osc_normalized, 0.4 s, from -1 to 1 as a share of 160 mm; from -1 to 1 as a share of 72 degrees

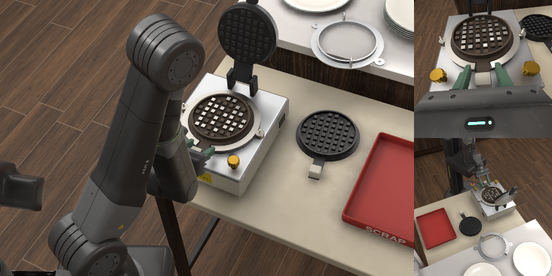R 406 -185 866, 76 -35 -56, -42 -91 0, 48. Base. Camera -493 -367 2047, 61 11 -78, 6 -99 -9

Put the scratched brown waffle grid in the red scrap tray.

[-0.001, 0.001, -0.001, 0.000, 0.000, 0.000, 0.85, 0.000, 0.000, 0.000]
